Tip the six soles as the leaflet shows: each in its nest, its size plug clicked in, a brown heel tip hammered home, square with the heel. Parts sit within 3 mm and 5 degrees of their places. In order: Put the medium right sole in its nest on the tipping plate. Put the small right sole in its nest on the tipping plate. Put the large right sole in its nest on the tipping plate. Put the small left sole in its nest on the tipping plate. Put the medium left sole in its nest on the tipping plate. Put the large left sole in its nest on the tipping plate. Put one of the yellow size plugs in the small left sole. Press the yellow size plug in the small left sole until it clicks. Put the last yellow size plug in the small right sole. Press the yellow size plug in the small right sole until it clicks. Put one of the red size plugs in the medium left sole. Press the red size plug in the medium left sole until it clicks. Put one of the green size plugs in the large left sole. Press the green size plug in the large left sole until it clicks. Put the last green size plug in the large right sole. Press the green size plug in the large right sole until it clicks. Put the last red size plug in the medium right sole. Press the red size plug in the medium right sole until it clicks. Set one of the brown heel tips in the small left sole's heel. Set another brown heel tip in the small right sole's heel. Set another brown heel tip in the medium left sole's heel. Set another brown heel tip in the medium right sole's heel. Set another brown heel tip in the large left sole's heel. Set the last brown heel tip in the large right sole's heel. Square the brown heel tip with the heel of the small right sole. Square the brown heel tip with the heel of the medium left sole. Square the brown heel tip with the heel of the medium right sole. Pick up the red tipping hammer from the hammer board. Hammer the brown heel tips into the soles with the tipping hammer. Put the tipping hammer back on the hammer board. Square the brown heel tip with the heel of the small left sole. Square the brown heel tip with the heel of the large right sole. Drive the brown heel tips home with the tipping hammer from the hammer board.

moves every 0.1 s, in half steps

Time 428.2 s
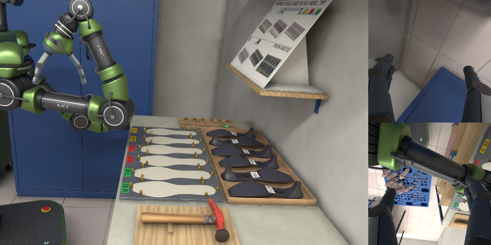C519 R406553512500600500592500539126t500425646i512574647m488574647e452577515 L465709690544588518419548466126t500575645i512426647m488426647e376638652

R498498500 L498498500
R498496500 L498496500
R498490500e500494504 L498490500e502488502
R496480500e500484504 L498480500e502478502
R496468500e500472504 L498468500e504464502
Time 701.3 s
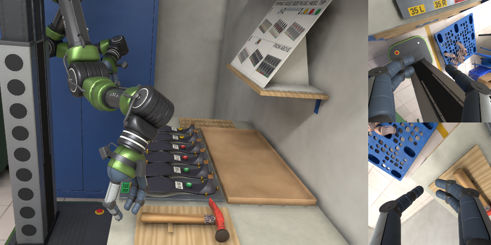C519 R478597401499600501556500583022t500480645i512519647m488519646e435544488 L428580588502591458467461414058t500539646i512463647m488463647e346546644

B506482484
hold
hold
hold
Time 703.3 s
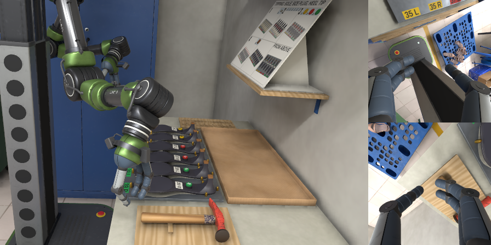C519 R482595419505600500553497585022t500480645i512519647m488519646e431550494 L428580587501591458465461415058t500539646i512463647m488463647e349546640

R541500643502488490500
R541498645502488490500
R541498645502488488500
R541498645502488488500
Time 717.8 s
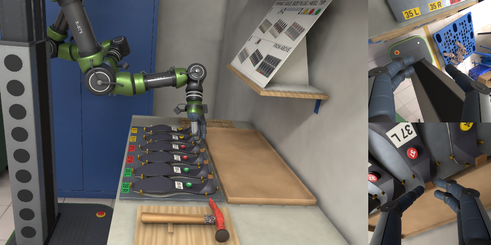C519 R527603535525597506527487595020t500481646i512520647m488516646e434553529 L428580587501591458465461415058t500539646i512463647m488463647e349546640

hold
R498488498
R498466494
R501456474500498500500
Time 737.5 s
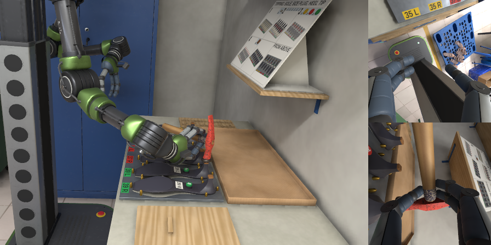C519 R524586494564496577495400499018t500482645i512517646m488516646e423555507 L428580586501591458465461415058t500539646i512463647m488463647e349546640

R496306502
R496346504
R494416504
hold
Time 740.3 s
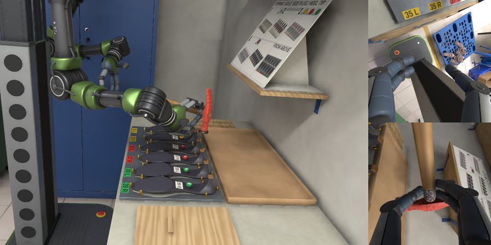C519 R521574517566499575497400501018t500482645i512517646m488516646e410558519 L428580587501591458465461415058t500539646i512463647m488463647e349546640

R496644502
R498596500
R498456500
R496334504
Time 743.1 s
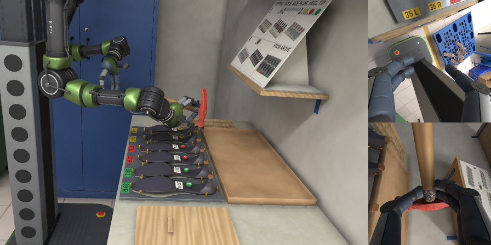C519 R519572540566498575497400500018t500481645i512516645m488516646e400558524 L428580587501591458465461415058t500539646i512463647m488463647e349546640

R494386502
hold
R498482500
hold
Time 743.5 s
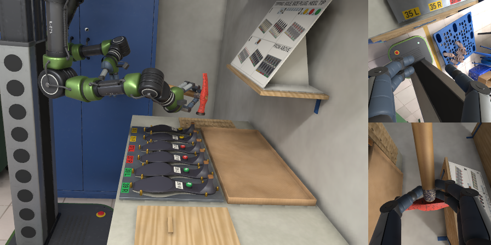C519 R519563540566498575497400500018t500481645i512516645m488516646e400558524 L428580587501591458465461415058t500539646i512463647m488463647e349546640

hold
R495496554
R487496636
R482496676
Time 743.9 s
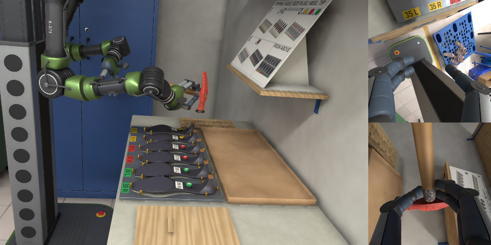C519 R519563551566498575497400500018t500481645i512516645m488516646e398558524 L428580587501591458465461415058t500539646i512463647m488463647e349546640

R481496638
R486544574
R495640524502500500500
R498702504
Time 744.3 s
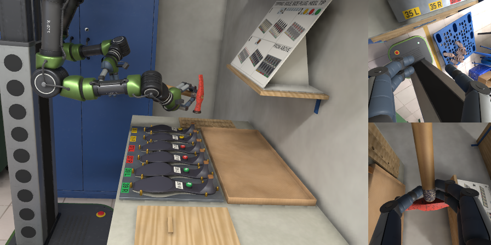C519 R517569565566498575497400500018t500481645i512516645m488516646e394557522 L428580587501591458465461415058t500539646i512463647m488463647e349546640

R498670498
R496556498
R498398500t500525488i500481492
R494342500
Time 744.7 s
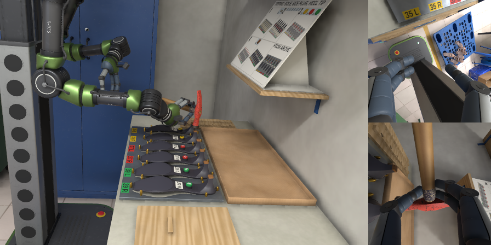C519 R517581564566497575497400499018t500481645i512516645m488516646e394557522 L428580587501591458465461415058t500539646i512463647m488463647e349546640

R498446500
R496594500
R498640500
R500572498
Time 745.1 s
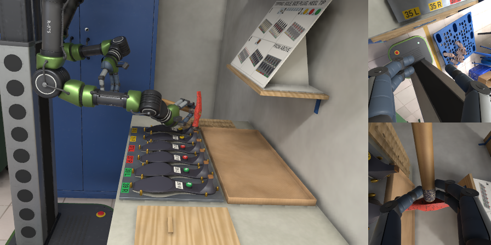C519 R517588565566497575497400499018t500481645i512516645m488516646e394557522 L428580587501591458465461415058t500539646i512463647m488463647e349546640

R500424498
R496336498
R498416500
R496572500
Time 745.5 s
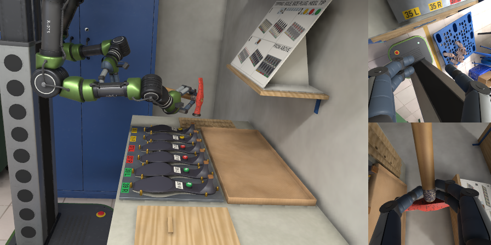C519 R517572564566498575497400500018t500481645i512516645m488516646e394557522 L428580587501591458465461415058t500539646i512463647m488463647e349546640

R496642500
R498598498
R500452498
R498328506
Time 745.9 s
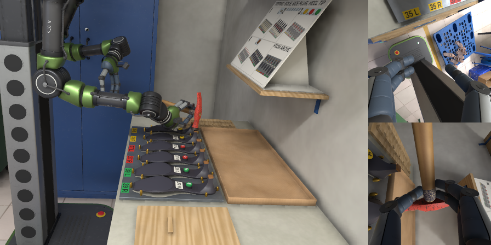C519 R517587565566497575497400499018t500481645i512516645m488516646e395557522 L428580587501591458465461415058t500539646i512463647m488463647e349546640

R492308568
R484364650
R482436664
R487478616
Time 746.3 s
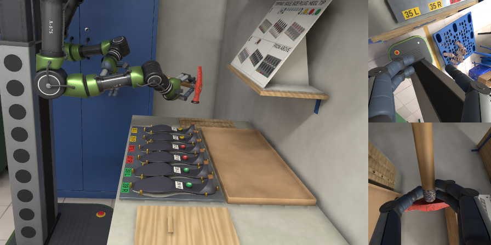C519 R515564584566499575498400500018t500481645i512516645m488516646e395557520 L428580587501591458465461415058t500539646i512463647m488463647e349546640

R495564554
R498670516
R498700500
R496646496
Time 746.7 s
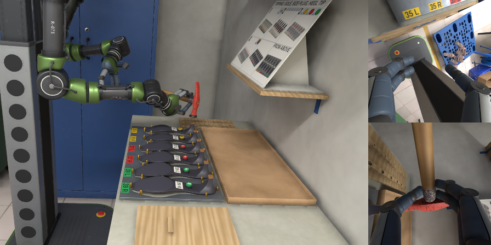C519 R515585588566498575497400499018t500481645i512516645m488516646e396558520 L428580587501591458465461415058t500539646i512463647m488463647e349546640

R496506496
R498358500
R496362498
R498496498
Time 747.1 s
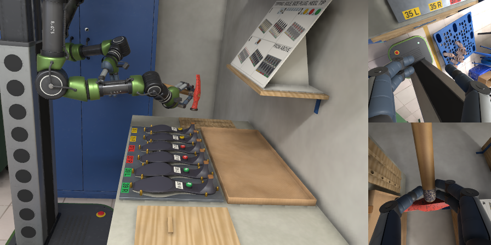C519 R515574588566498575497400499018t500481645i512516645m488516646e396557520 L428580587501591458465461415058t500539646i512463647m488463647e349546640

R496622498
R498632498
R500530498
R500382498
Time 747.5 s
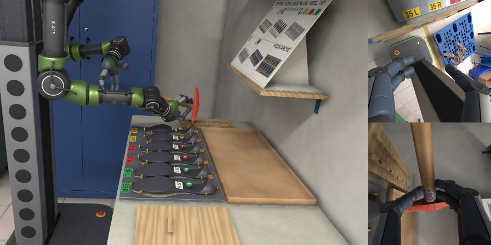C519 R515587588566498575497400499018t500482645i512517645m488516646e397558520 L428580587501591458465461415058t500539646i512463647m488463647e349546640

R496348498
R498462498
R496602498
R498638498
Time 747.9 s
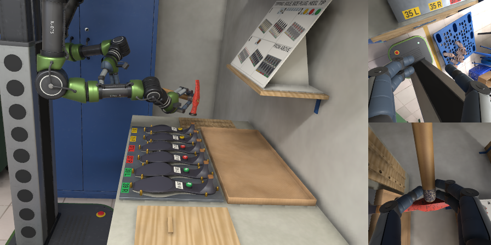C519 R515584588566498576498400500018t500481645i512516645m488516646e396557520 L428580587501591458465461415058t500539646i512463647m488463647e349546640

R500558498
R500410498
R496314500
R496316500
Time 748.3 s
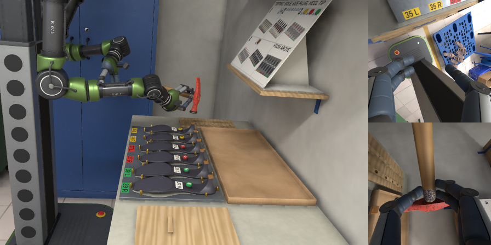C519 R515572588566498575497400499018t500482644i512517645m488516646e396557520 L428580587501591458465461415058t500539646i512463647m488463647e349546640

R496384498
R496452498
hold
R500492500500500498500
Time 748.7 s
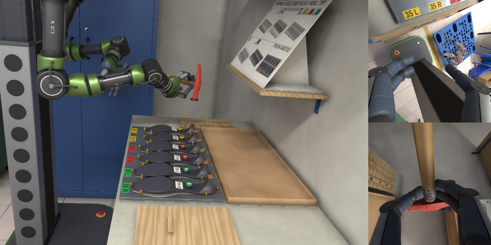C519 R515563588566498575498400500018t500482644i512517645m488516646e396558520 L428580587501591458465461415058t500539646i512463647m488463647e349546640

hold
R498496500
hold
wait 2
R498498496
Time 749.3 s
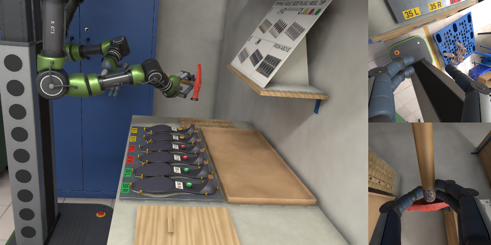C519 R515563588566498575497400500018t500482644i512517645m488516646e396558520 L428580587501591458465461415058t500539646i512463647m488463647e349546640

Rt500524490i500480491
hold
hold
R500498496
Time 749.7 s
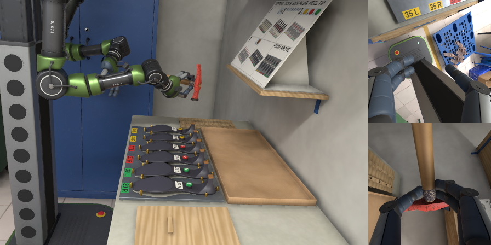C519 R515563587566498575497400500018t500481645i512516645m488516646e396557520 L428580587501591458465461415058t500539646i512463647m488463647e349546640

R501502474496498502500
R503504444490496504500
R506508408482492506500
R509510380476490507500
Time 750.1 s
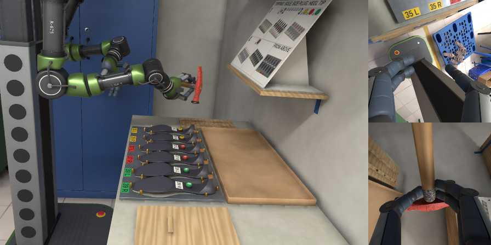C519 R515564580564503577499400504018t500481645i512516645m488516646e396557520 L428580587501591458465461415058t500539646i512463647m488463647e349546640

R509512364474490507500
R509512358472490509500
R509512356472490509500
R509512356472488509500
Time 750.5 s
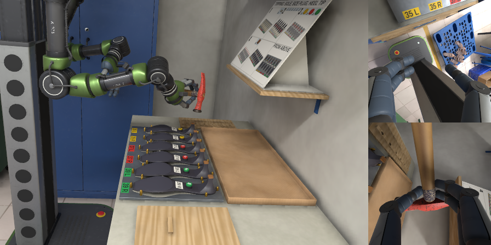C519 R517567556559519579503402521018t500481645i512516645m488516646e401558523 L428580587501591458465461415058t500539646i512463647m488463647e349546640

R509514356472488509500
R509514356472488509500
R509512356472490509500
R509512356472490509500
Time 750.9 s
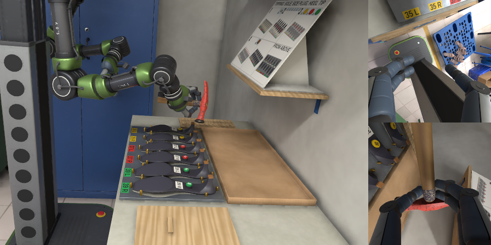C519 R519570533552533579506407536018t500481645i512516645m488516646e411558521 L428580587501591458465461415058t500539646i512463647m488463647e349546640

R509512356472490509500
R509514356472488509500
R509512356470488511500
R509512356470488511500
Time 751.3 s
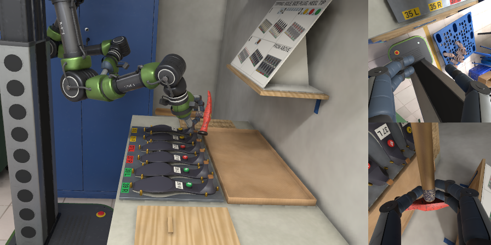C519 R521573510545548576508414550018t500481645i512516645m488516646e422556514 L428580587501591458465461415058t500539646i512463647m488463647e349546640

R509512356470490511500
R509512356470490509500
R509512356470488509500
R509514358468488509500
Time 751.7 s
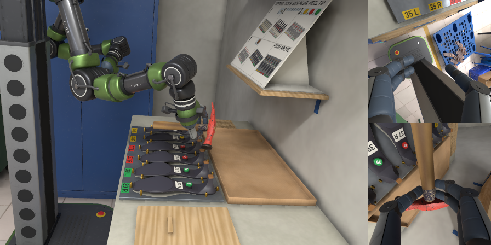C519 R523575487537561570508423563018t500481645i512516645m488516646e432552505 L428580587501591458465461415058t500539646i512463647m488463647e349546640

R509514358464486511500
R509516360460484513500t500526489m500480492
R509518362454482515500
R509522362450482517500
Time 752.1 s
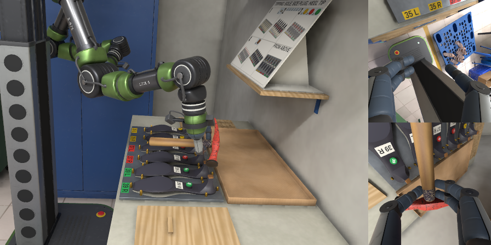C519 R524579464527577558506439579018t500481645i512516645m488516646e442546496 L428580586501591458465461415058t500539646i512463647m488463647e349546640

R509524366444480519500
R511524370440478519500
R511526374437476521500
R511532380437476521500
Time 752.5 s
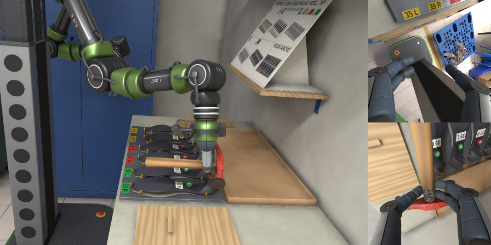C519 R526585442512594533501467594018t500481645i512516645m488516646e449540490 L428580586501591458465461415058t500539646i512463647m488463647e349546640

R509544392444476519500
R508556408450480515500
R506570434464484511500
R503580460476490505500
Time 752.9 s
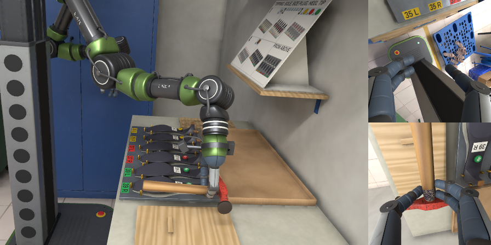C519 R527593428502599511493489599018t500481645i512516645m488516646e454537488 L428580586501591458465461415058t500539646i512463647m488463647e349546640

R502584482
R500584496492498500500
R500568502
R498550504
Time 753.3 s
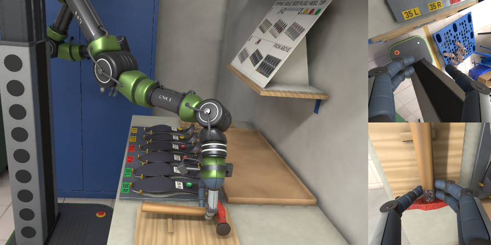C519 R527608425500600506491494599018t500481645i512516645m488516646e455535488 L428580586501591458465461415058t500539646i512463647m488463647e349546640

R500534502t500526488i500481492m500479490
R498524502
R498514502
hold
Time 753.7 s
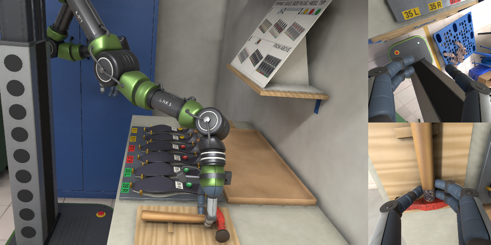C519 R528612425500600505491495599018t500481645i512516645m488516646e456534487 L428580586501591458465461415058t500539646i512463647m488463647e349546640

hold
hold
hold
hold
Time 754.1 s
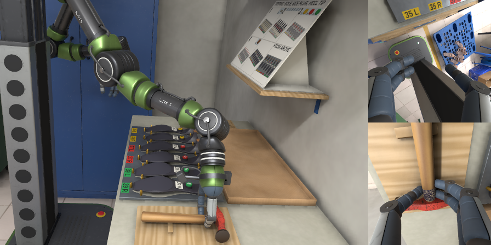C519 R527613425501600505491495599018t500481645i512516645m488516646e456534487 L428580587501591458465461415058t500539646i512463647m488463647e349546640

hold
R498496504
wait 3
R498498502t500520492i500485494m500484493
Rt500507498i500495498m500494498
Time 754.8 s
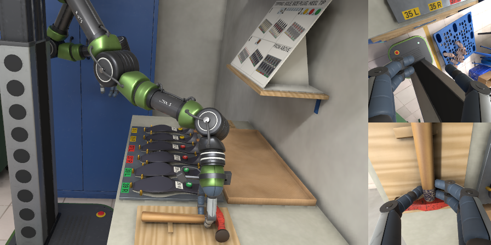C519 R527613425501600505491495599018t500481645i512516645m488516646e456534487 L428580586501591458465461415058t500539646i512463647m488463647e349546640

Rt500499500i500501500m500501500
Rt500498500i500502500m500502500
Rt500497500i500503500m500503500
Rt500496500i500504500m500504500
Rt500491499i500509500m500510500
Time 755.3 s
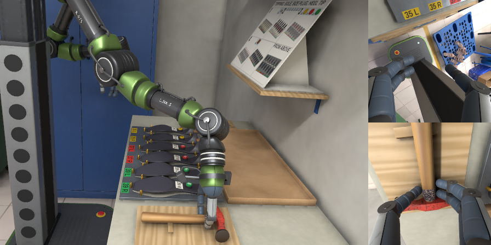C519 R527613425501600505491495599028t500476646i512521646m488521646e456534487 L428580587501591458465461415058t500539646i512463647m488463647e349546640

R498498502t500493500i500508501
Ri500506501
Rm500503500
R498494502i500502500
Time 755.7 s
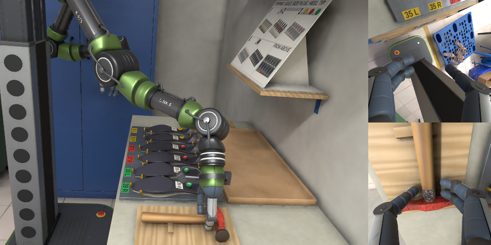C519 R527613425501600505491495599041t500470645i512528647m488528646e456534487 L428580587501591458465461415058t500539646i512463647m488463647e349546640

R498478502
R498456502
R498432502
R498416502
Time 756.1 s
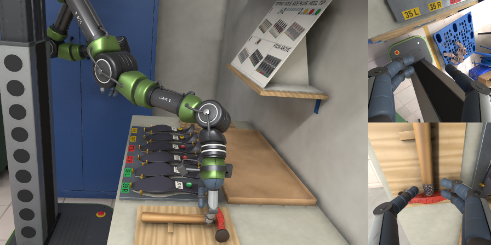C519 R527606425501600505491495599041t500470646i512529646m488529646e455536488 L428580586501591458465461415058t500539646i512463647m488463647e349546640

R498418502
R498430502
R498454502
hold
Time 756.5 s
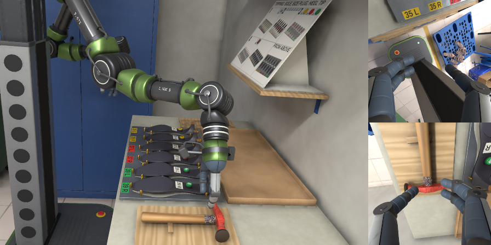C519 R527596426501600505491495599041t500470646i512529646m488529646e454537489 L428580587501591458465461415058t500539646i512463647m488463647e349546640

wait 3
R498496502
hold
hold
R498494502
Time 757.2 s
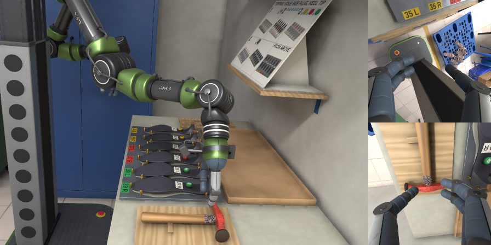C519 R527595426501600505491495599041t500470646i512529646m488529646e454537489 L428580587501591458465461415058t500539646i512463647m488463647e349546640

hold
hold
hold
hold
R497498530502494498500t500505500i500492500m500492500
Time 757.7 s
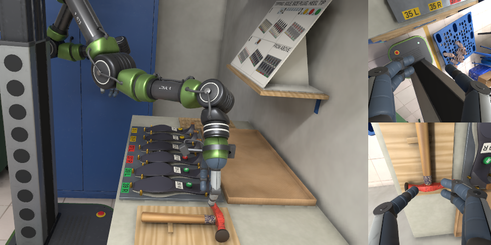C519 R527595426501600505491495599041t500470646i512529646m488528646e454537489 L428580587501591458465461415058t500539646i512463647m488463647e349546640

R497498562502488498500i500490500m500490500
R496500602504480498500t500505500i500495500m500496500
R493498628504476498500t500505500i500496500m500496500
R493498646506472496500t500502500i500500501m500501500
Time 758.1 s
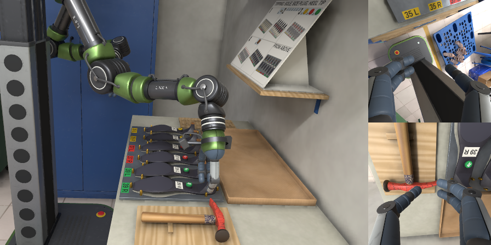C519 R527595441501600507481493598027t500477646i512521647m488521646e449542496 L428580587501591458465461415058t500539646i512463647m488463647e349546640

R492498652506470496500t500505498i500495499m500495499
R492500652506470496500t500503500i500498500m500498500
R492500652506470496500t500506498i500496498m500496499
R492500652506470496500t500510497i500492498m500493498
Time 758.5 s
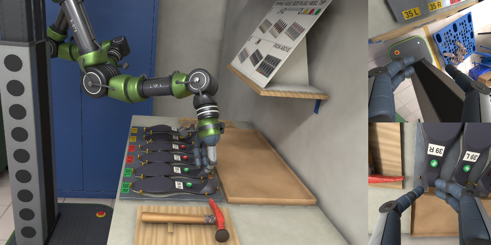C519 R526595466502599510464491593019t500482644i512518646m488518646e441550507 L428580587501591458465461415058t500539646i512463647m488463647e349546640

R492500652508470496500t500499501i500501501m500501501
R492500654508470498500i500503501
R492500654508470498500
R492500652506470496500
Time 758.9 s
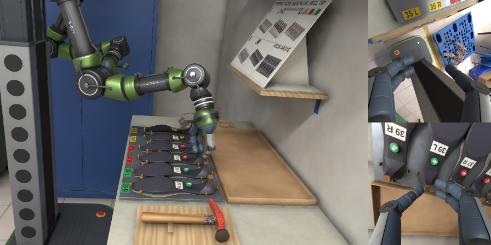C519 R525595487502599513451489587021t500481645i512518646m488519647e434553515 L428580587501591458465461415058t500539646i512463647m488463647e349546640

R492500652506470496500
R492500652506470496500
R492500652508470496500
R494498652508470496500
